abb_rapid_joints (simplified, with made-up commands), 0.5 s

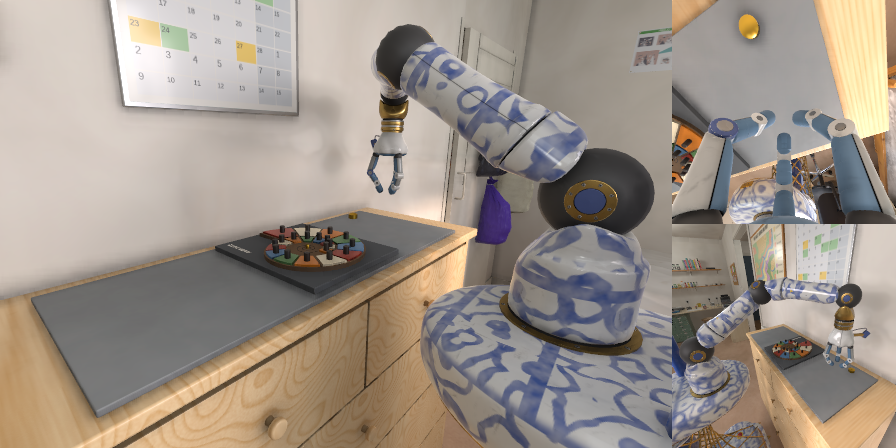R joints -3 54 -68 74 50 84 85, 526 -284 116, 0 2 -100, -83 -56 -1, 24, tips 0 -20 147, 17 10 147, -17 10 146. Torso joints 536. Base. Camera 29 513 266, 63 -73 -27, -76 -65 2
MoveAbsJ [-3.3,54.1,-68.5,73.5,50.0,83.9,85.4], v10, fine, tool0;
g_MoveTo 23.9;
Set_thumb [0.0,-20.1,146.9];
Set_index [17.1,10.0,146.6];
Set_middle [-17.1,10.0,146.3];
Set_torso [535.7];
Set_base [0.0,0.0,0.0];

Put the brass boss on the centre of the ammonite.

MoveAbsJ [-3.6,54.0,-68.6,73.8,49.9,83.7,85.4], v150, fine, tool0;
g_MoveTo 24.0;
Set_index [16.4,9.7,146.5];
Set_middle [-17.1,10.2,146.3];
Set_base [-1.0,-61.7,0.0];
